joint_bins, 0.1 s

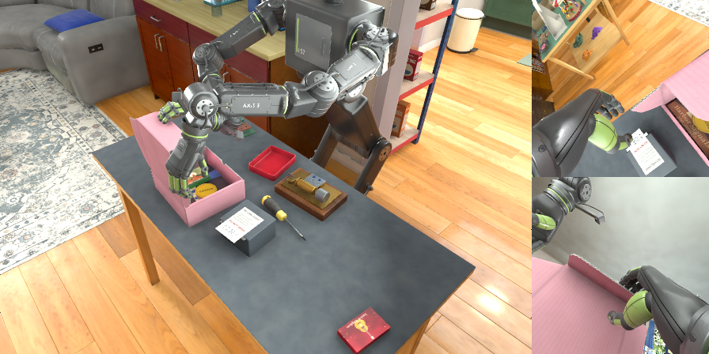R joints 64 19 -100 87 -55 -85 113, 621 -28 257, 99 -1 -17, 17 0 99, 48, tips 15 17 124, 21 80 125, 4 80 125, -13 79 121, -27 78 109. L joints 86 15 -62 35 60 -84 15, 674 204 245, -32 0 -95, -95 2 32, 43, tips 15 -18 124, 21 -76 126, 4 -76 125, -12 -77 122, -27 -79 109. Torso joints 465. Base. Camera 989 917 898, -46 -61 -65, -79 61 -1

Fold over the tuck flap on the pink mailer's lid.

127 130 128 137 127 124 122 118 128 128 128 128 127 128 128 127 128 128 128 128 128 128 128 128 128 128 128 128 128 128 116 128 128 128 128 128 128 128 128 128 128 128 128 128 128 128 128 128 128 128
